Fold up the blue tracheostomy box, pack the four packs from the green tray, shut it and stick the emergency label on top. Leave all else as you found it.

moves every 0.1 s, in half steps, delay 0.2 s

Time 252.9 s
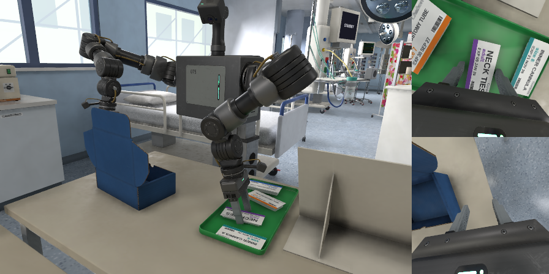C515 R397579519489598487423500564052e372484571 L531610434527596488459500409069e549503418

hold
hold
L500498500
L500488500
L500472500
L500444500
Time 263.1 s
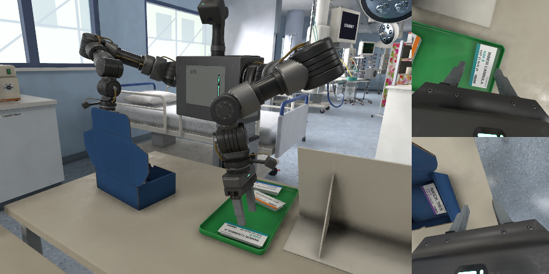C515 R397579519489598487423500564052e372484571 L530597412522597489451501413071e565498419

hold
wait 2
L496512500499500498496
L492524498497500495495
L489530498496500493500
L489530498496500493500
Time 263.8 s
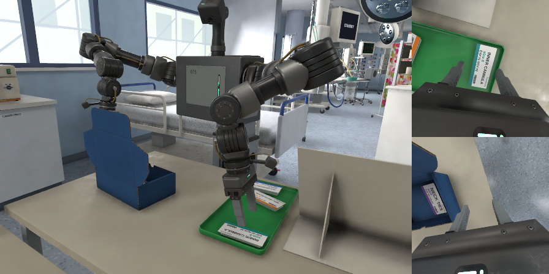C515 R397579519489598487423500564052e372484571 L530598412522597489452501413068e565498419

L494530502
L498532501
L501534502
L500532500
L500520500
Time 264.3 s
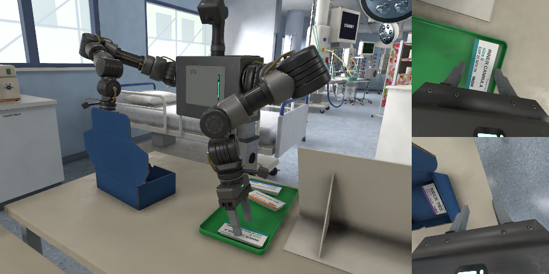C515 R397579519489598487423500564052e372484571 L528606412526596486452500412066e557503418

L500508500
hold
L501500502500500500474
hold
L500500500
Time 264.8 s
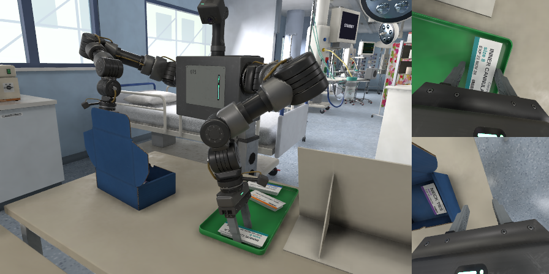C515 R397579519489598487423500564052e372484571 L528610412526596486452500412066e556506417

hold
hold
hold
L500498500
L500488500
L500472500
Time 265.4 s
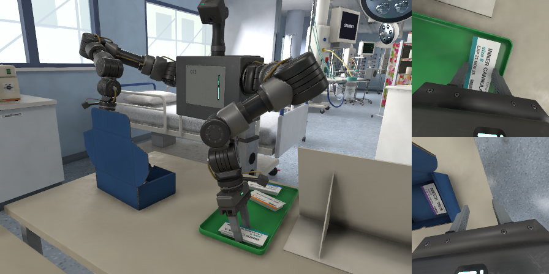C515 R397579519489598487423500564052e372484571 L528610412526596486452500412051e556506417

L500444500e512456504
L500424500
L500442500
L500474500
hold
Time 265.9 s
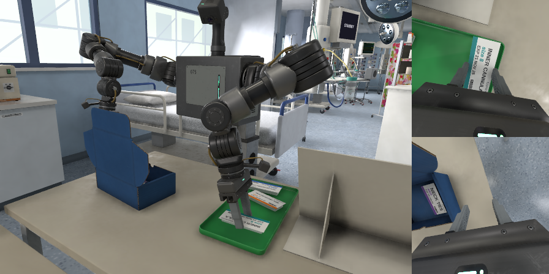C515 R397579519489598487423500564052e372484571 L528599412526596486452500413051e559499418

hold
hold
L463490524500532500500
L428480546500566500500
L405474559500582500500
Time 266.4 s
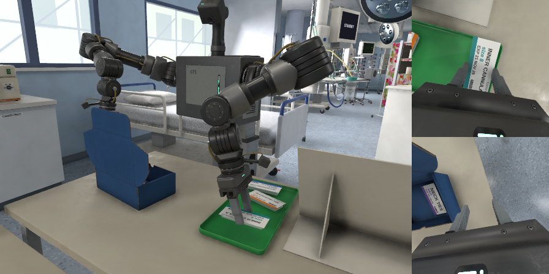C515 R397579519489598487423500564052e372484571 L527597412526596486451501413051e559497418

L403474560500584500500e425470513
L404476557501584502500
L406476558501584502500
L406476558501582502500
L406476560500584500500
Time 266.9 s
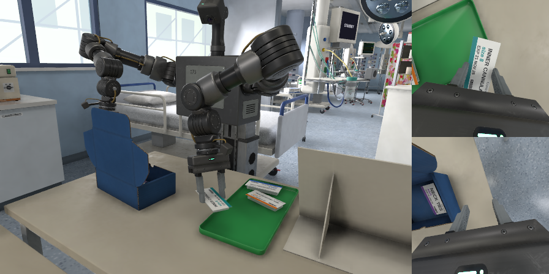C515 R397579519489598487423500564052e372484571 L504591426510596473406500466051e542492421

L404480562500584500500e442484521
L408484564500582500500e450488518
L408486564501584502500e454490520
L412490566501578502500
L408492568501552502500
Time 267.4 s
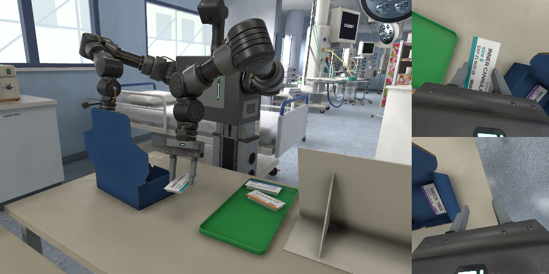C515 R397579519489598487423500564052e372484571 L481586442490596473407501537051e527488426

L410496572
R498500501 L410498572
L410498572
L412498573e410500567
L415498571e417500570
